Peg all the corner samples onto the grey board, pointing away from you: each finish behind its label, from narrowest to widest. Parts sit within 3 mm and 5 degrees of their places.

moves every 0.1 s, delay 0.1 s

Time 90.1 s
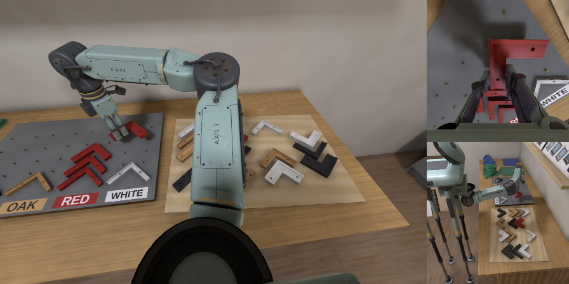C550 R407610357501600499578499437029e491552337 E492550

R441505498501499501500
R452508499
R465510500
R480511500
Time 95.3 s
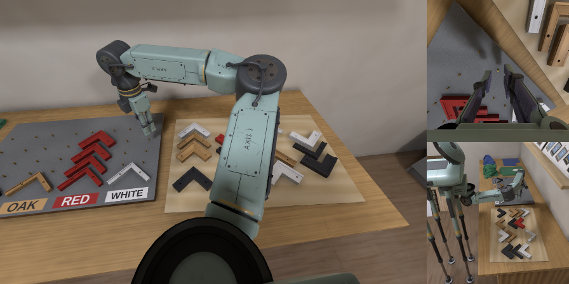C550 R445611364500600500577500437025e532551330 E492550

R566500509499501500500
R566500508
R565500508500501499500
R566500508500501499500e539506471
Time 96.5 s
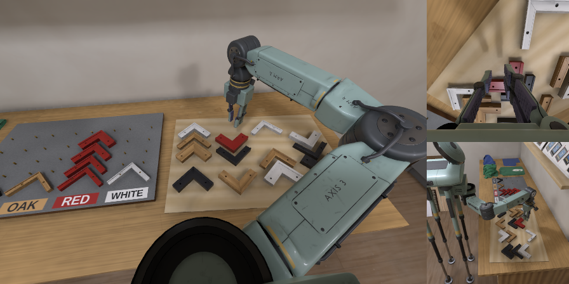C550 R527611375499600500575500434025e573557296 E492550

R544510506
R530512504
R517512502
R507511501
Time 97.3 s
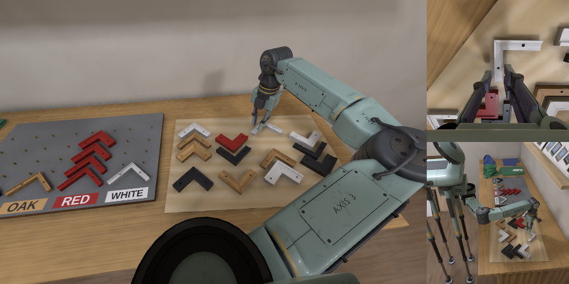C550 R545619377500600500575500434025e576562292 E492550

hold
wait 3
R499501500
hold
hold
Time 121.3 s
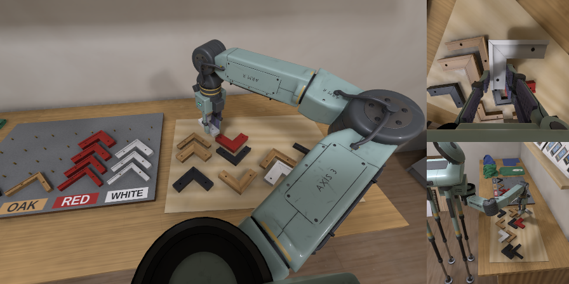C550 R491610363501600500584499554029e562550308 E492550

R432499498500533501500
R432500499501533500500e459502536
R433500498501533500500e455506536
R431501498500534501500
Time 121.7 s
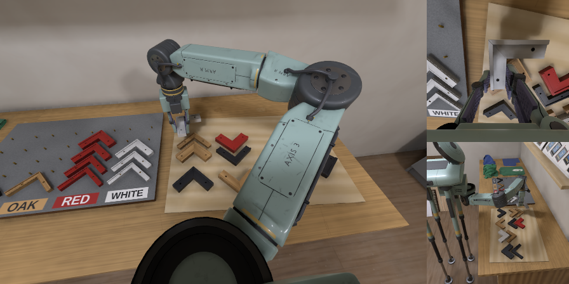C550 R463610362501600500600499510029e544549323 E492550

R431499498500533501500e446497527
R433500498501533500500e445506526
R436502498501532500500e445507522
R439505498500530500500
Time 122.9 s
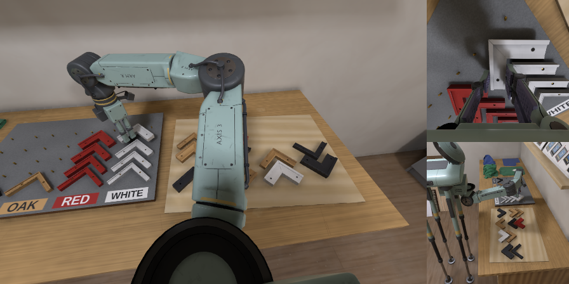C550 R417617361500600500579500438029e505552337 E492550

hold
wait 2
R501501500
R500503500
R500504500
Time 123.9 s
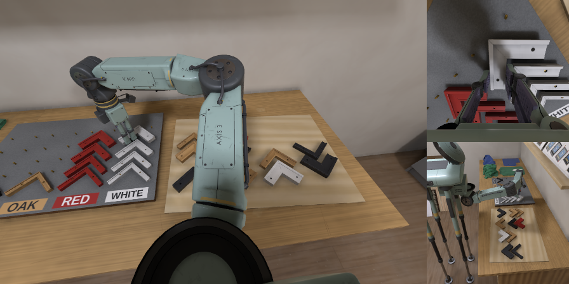C550 R417620361500600500579500438029e505553337 E492550

R500505500
R500505500
hold
R500502499
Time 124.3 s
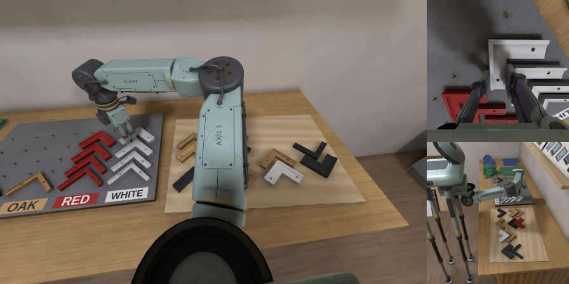C550 R417622361500600500579500438029e504554338 E492550

R500502500500500500500
hold
hold
R500500500
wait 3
R500500500500500500510
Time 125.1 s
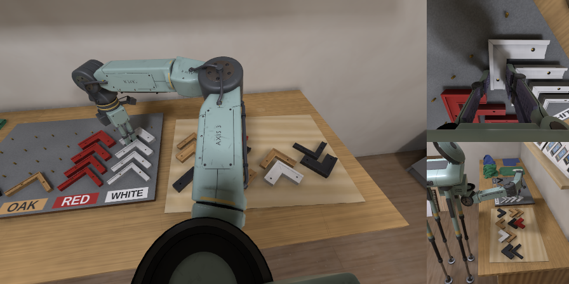C550 R417622361500600500579500438029e504554338 E492550

R500500500500500500504
hold
hold
R500499500
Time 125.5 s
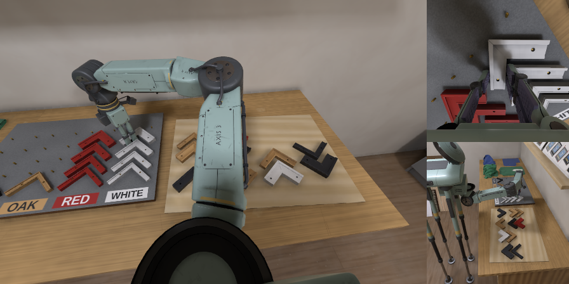C550 R417622361500600500579500438034e505554338 E492550

R500497500
R500493500
R500487500
R501483500500499500491
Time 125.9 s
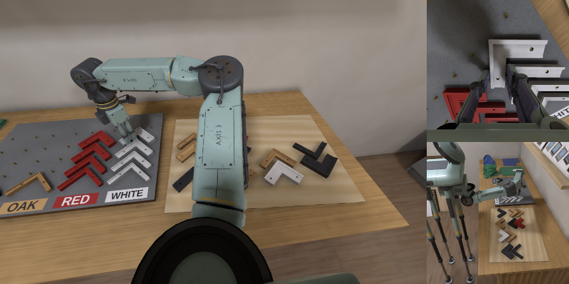C550 R417619361500600500579500438034e505552337 E492550

R504482500500498500500
R511483500500495500500
R522487499500490500500
R536491499500483500500
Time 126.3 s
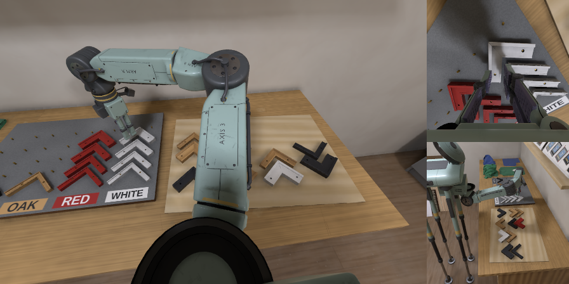C550 R422612360500600500583500444025e509549336 E492550

R551496499500476500500
R561499498500471500500
R567501497500469500500
R568501497500468499500
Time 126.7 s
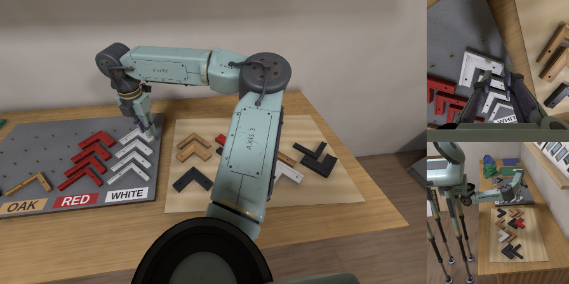C550 R445611360499600501598501480025e531550330 E492550

R570500497500467499500e558513473
R570500498499467499500
R569501498499467499500
R569501497499467499500
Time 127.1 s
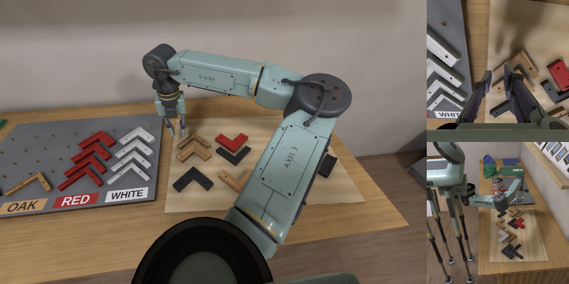C550 R474611359500600500596500526025e555555317 E492550

R569500497500467500500
R569500498500467500500
R570500498500467499500
R569500498500467499500
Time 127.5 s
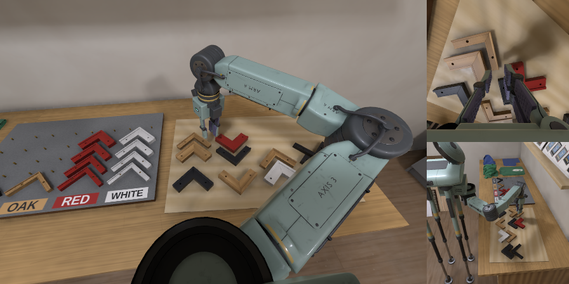C550 R503611357499600501574500568025e572562299 E492550

R568500498500467499500e525505458
R569501497499467499500e520499458
R570500497500466499500e517502460
R568500498500467499500
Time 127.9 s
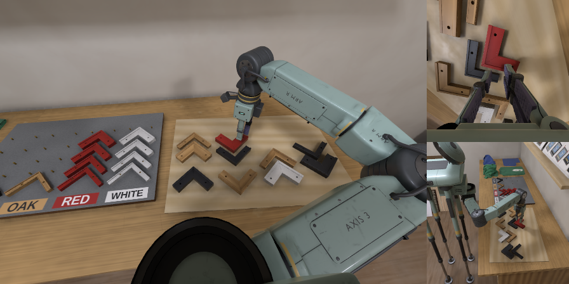C550 R532611356499600500535500594025e581564281 E492550

R568500498500467499500e510499468
R568501498500467499500e507493471
R570500497500467499500
R569500498500466500500
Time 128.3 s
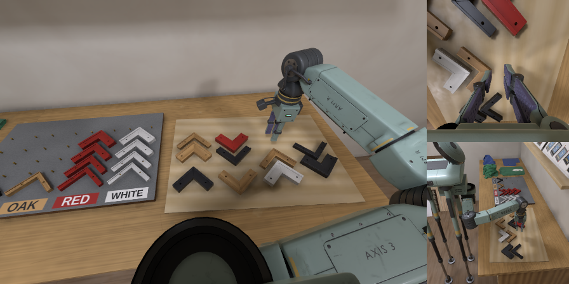C550 R560611355500600500489500599025e585564269 E492550

R569500498500466500500
R566501498500468499500
R565503498501469499500
R558506498501471499500
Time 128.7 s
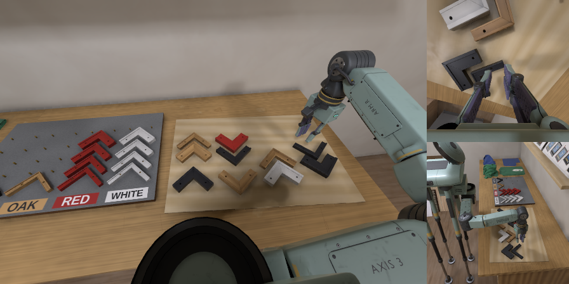C550 R588612354499600500446499584025e586567265 E492550

R547510499500477499500
R532512500500484499500
R519513501500490499500
R508512501500495499500
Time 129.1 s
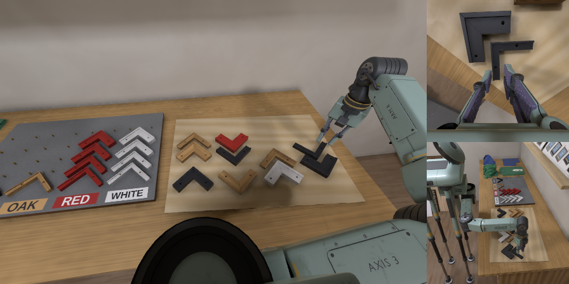C550 R604616353499600500426499568025e586569266 E492550

R501510501
R500507501
hold
hold
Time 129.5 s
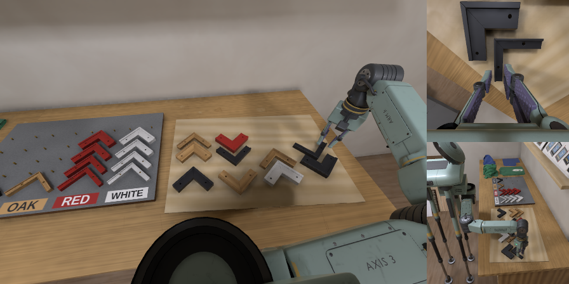C550 R604619354499600500425500567025e586571266 E492550

R499501500
hold
hold
hold
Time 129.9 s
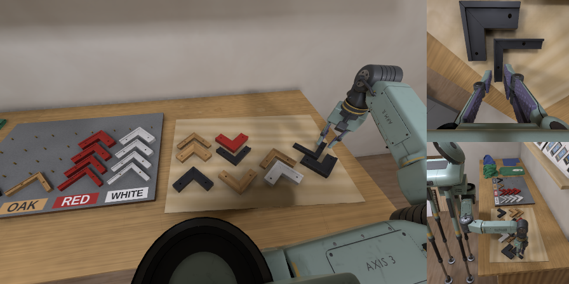C550 R604620354499600500425500567025e586571266 E492550

R499502500
R499504500
R499508500
R500511501
R500511500
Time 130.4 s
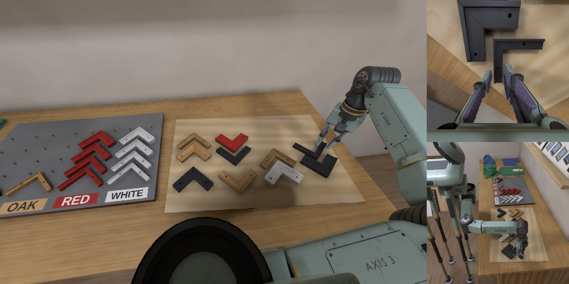C550 R604622354499600500425500567025e586573266 E492550

R500509500501500499500
hold
R500502500500500500486
R500501500
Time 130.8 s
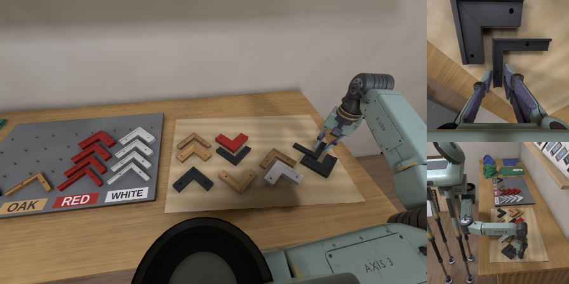C550 R604625354500600500426500567025e586574265 E492550

hold
hold
hold
hold
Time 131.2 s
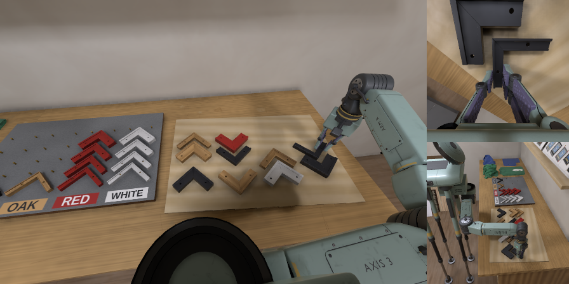C550 R604625354500600500425500567019e586574265 E492550

R500499500
R500495500
R500490500
R500483500
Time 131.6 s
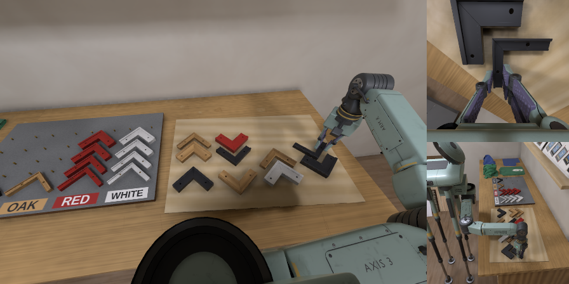C550 R604624354500600500425500567019e586573265 E492550

R500478500
R497475500500501500500
R492476499500503500500
R481480498500507500500
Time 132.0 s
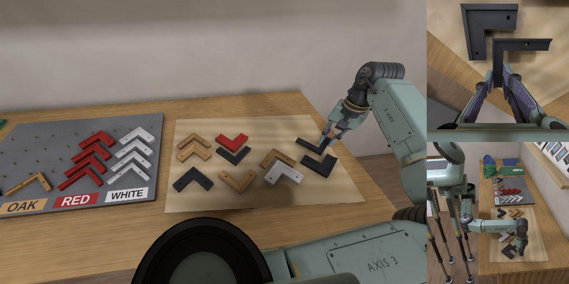C550 R603615354500600500426500568019e586568266 E492550

R470487496500512500500
R455492495500517500500e499485490
R445497494500520501500e499482490
R438500493499523501500
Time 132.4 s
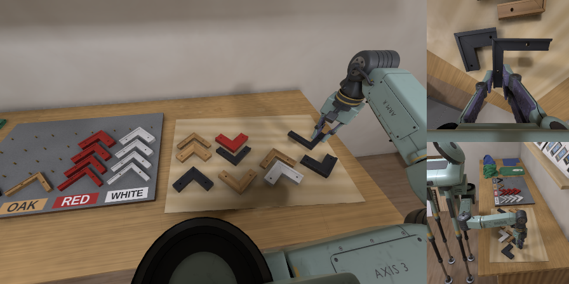C550 R588609352501600501441500580019e585562262 E492550

R435501492499525501500
R433501492500525501500
R433500492500525502500
R432500492500525502500
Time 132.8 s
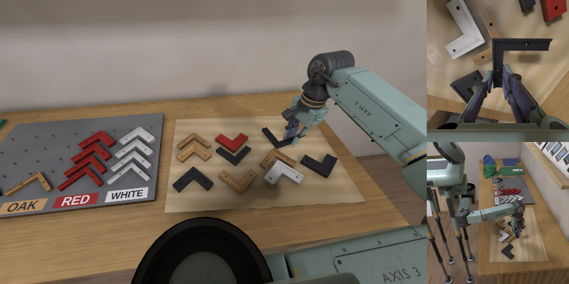C550 R561610349501600500472500596019e585558262 E492550

R433500492500525501500
R432500492500525501500e493490523
R433499493500525501500e492490528
R433500493500525501500
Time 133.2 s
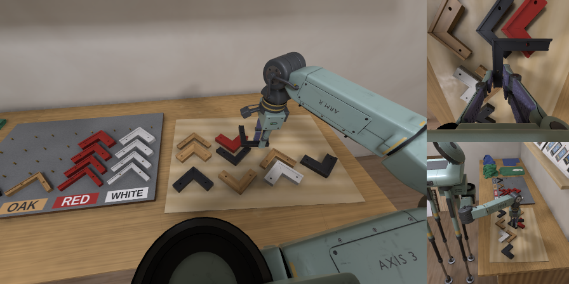C550 R533610345501600500508500600019e582553271 E492550

R432500492500525501500
R433500492500525501500e481485539
R432500492500525501500e480498546
R432500493500525501500e476503551
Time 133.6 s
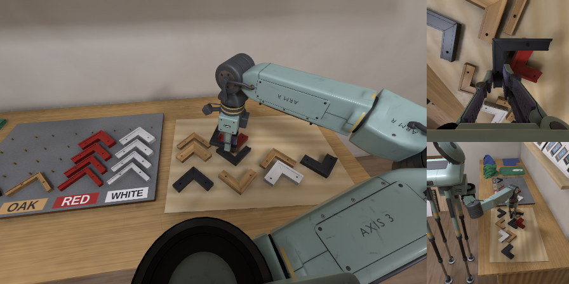C550 R506610342501600500542499591019e574547287 E492550

R432500493500526501500e471505553
R432500492500526501500e464501552
R433500492500525501500e459496548
R434500493500525501500e454500548
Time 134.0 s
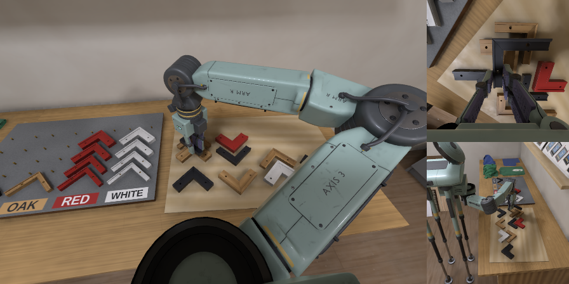C550 R478610339501600500572499570019e559547309 E492550

R433499493500525501500e449502546
R432500492500526501500e445507544
R435500492500525501500e442501535
R433500492500526501500e437500531
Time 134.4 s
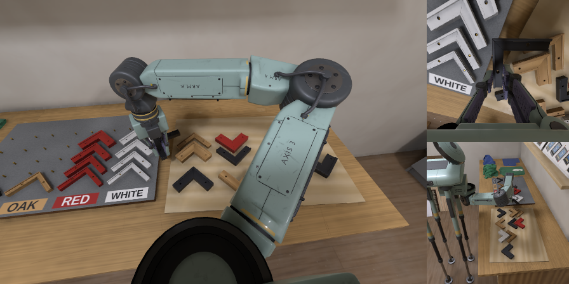C550 R450610335501600499592500540019e536548327 E492550

R432500493501526500500e435505527
R434500493501525500500e436503520
R434500493501525501500e436497512
R434499493501525501500
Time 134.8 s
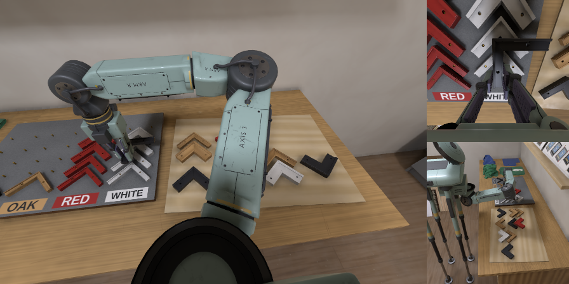C550 R422610332501600499600499505019e508548335 E492550

R433500493500526501500
R434500493500525501500
R433500493501525501500
R436499494501524501500
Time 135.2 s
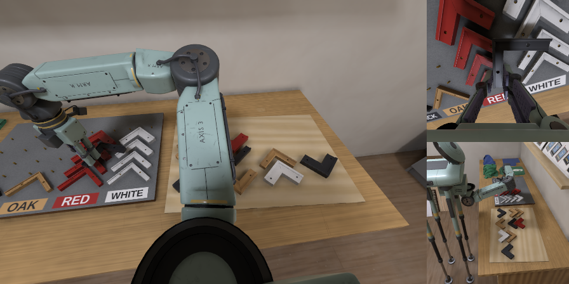C550 R394610328501600499595499469019e480547334 E492550

R440499494501523501500
R451500496501519501500
R465500497501514501500
R479499500501509501500
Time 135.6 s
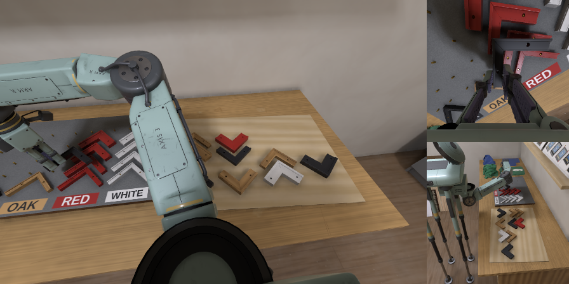C550 R371610326501600500582499443019e460548328 E492550

R490499501
R497500502
R500500501500501500500
hold
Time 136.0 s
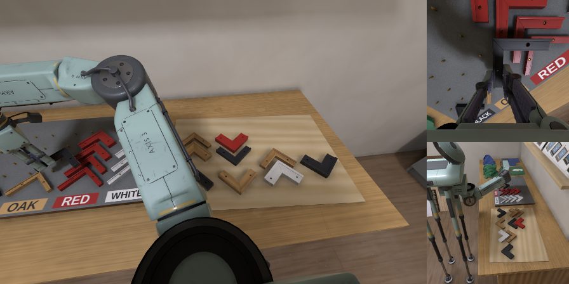C550 R367610326500600500579500438019e457548327 E492550

R500500500500500500500
hold
B500503500
B500508500
B500515500
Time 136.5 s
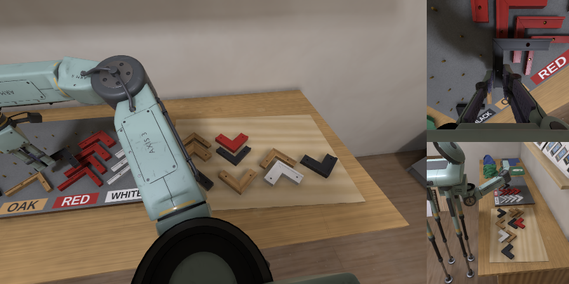C550 R367610326500600500579500438019e457548326 E492550

B500522500
B500527500
B500532500
B500535500
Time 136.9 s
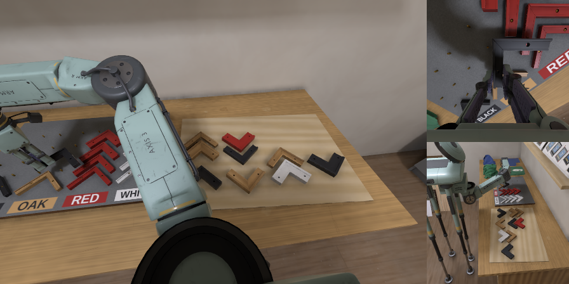C550 R367610326500600500579500438019e456548326 E492550

B500539500
B500542501
B500544501
B500543500
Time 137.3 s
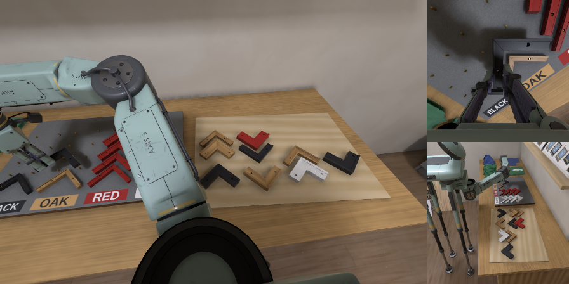C550 R367610326500600500579500438019e455548326 E492550

B500542500
B500542500
B500539500
B500535500
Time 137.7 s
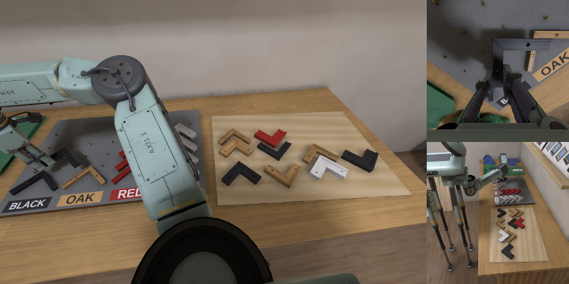C550 R367610326500600500579500438019e456548326 E492550

B500532500
B500527501
B500522501
B501515500
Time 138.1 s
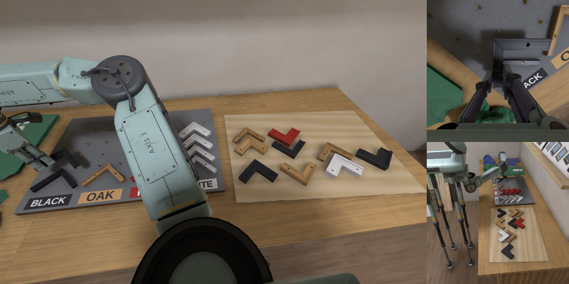C550 R367610326500600500579500438019e457548326 E492550

B501509499
hold
hold
hold
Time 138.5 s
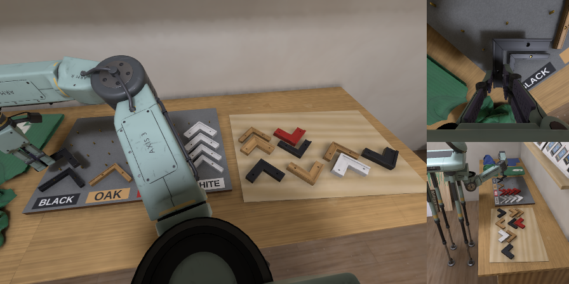C550 R367610326500600500579500438019e458548327 E492550

hold
hold
R500501500
R501503501
R501507501
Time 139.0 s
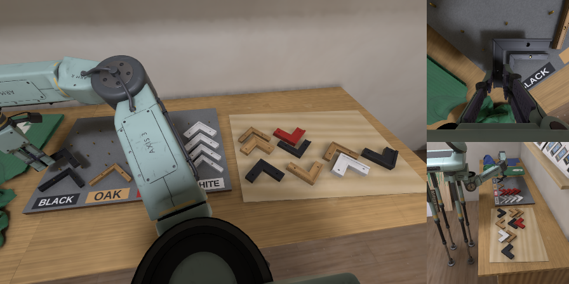C550 R367610326500600500579500438019e458549327 E492550

R501510501
R500511500
R500511500
R500509500
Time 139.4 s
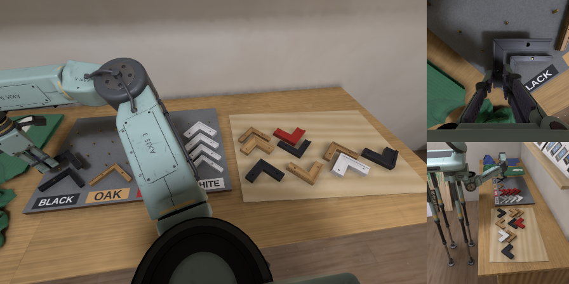C550 R367614326500600500579500438019e458551327 E492550

R500507500
R500505500
hold
hold
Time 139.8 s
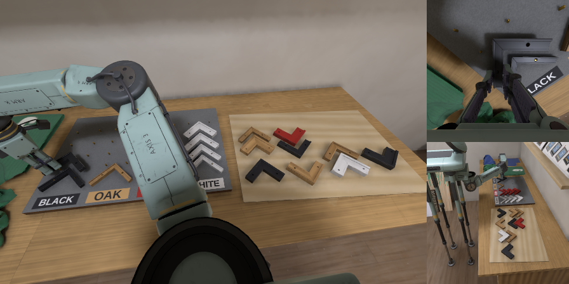C550 R367617326500600500579500438019e458551328 E492550

hold
R501501500
R501503500
R501505500
R500505500
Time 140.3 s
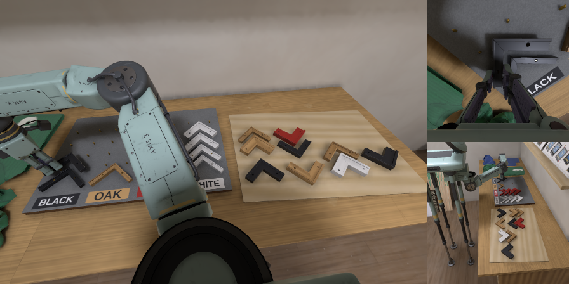C550 R368618326500600500579500438019e458552328 E492550

R500505500
R500505500
R500506500
R500505500
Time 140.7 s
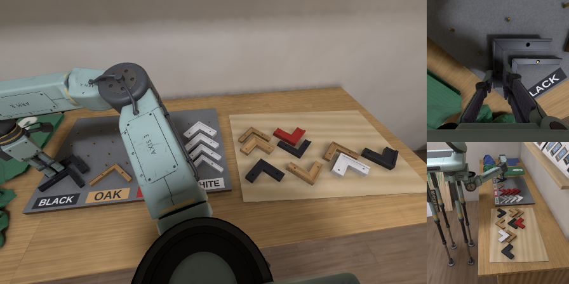C550 R368620326500600500579500438019e458553328 E492550

R500504500
R500503500
R500502500
R500501500
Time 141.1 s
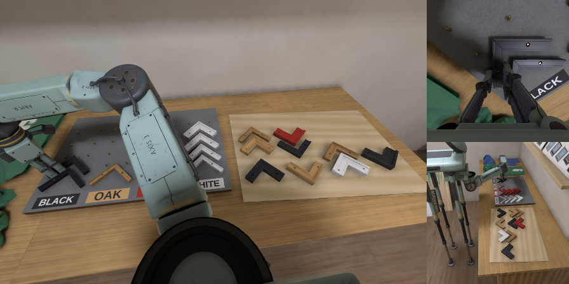C550 R368622326500600500579500438019e458554329 E492550

hold
hold
R500501500500500500510
R500501500500500500504
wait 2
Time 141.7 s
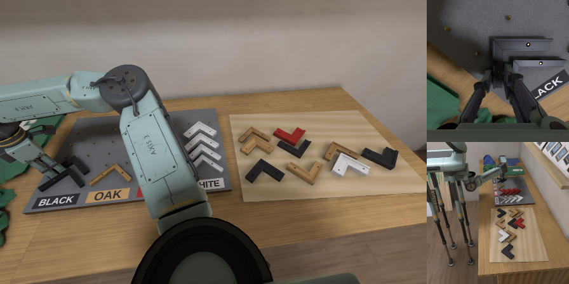C550 R368622326500600500579500438023e458554328 E492550

R500498500
R500495500
R500490500
R500485500
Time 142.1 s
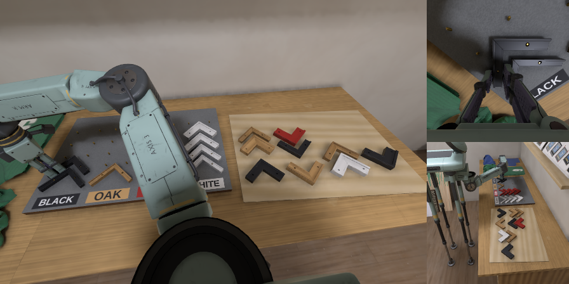C550 R368620326500600500579500438023e458553328 E492550

R502483501
R504483501
R512485503
R523487505
